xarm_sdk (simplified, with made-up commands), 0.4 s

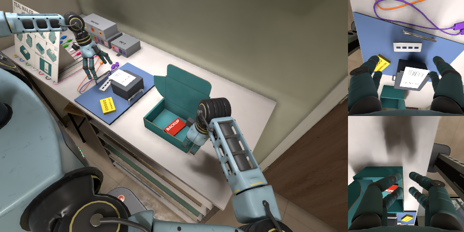R 423 -153 996, -3 17 -98, -98 -18 0, 12, tips 19 -14 131, 19 14 131, -19 14 131, -19 -14 131. L 410 428 999, 9 -21 -97, 91 40 0, 108, tips 19 62 131, 19 -62 131, -19 -62 131, -19 62 131. Base. Camera 129 -323 1591, 45 41 -80, 70 -71 3
right.set_servo_cartesian([423.4, -152.6, 995.7, 179.9, 10.0, -79.9])
right.set_gripper_position(90)
right.move_thumb(18.6, -14.1, 131.0)
right.move_index(18.6, 13.9, 131.4)
right.move_middle(-18.6, 13.9, 131.3)
right.move_ring(-18.6, -14.0, 131.3)
left.set_servo_cartesian([409.9, 428.0, 998.7, 180.0, 13.2, 113.8])
left.set_gripper_position(818)
left.move_thumb(18.6, 61.9, 131.1)
left.move_index(18.6, -61.8, 131.4)
left.move_middle(-18.6, -61.8, 131.4)
left.move_ring(-18.6, 61.7, 131.4)
base.move(0.0, 0.0, 0.0)

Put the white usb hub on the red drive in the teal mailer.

right.set_servo_cartesian([423.8, -152.3, 995.6, 179.9, 10.0, -79.9])
right.set_gripper_position(89)
right.move_thumb(18.5, -13.3, 131.2)
right.move_index(18.6, 14.3, 131.6)
right.move_middle(-18.6, 13.8, 131.6)
right.move_ring(-18.6, -14.3, 131.5)
left.set_servo_cartesian([419.8, 415.1, 923.6, 179.9, 12.7, 113.3])
left.set_gripper_position(828)
left.move_index(18.6, -62.0, 131.4)
left.move_middle(-18.6, -62.0, 131.4)
left.move_ring(-18.6, 61.9, 131.4)
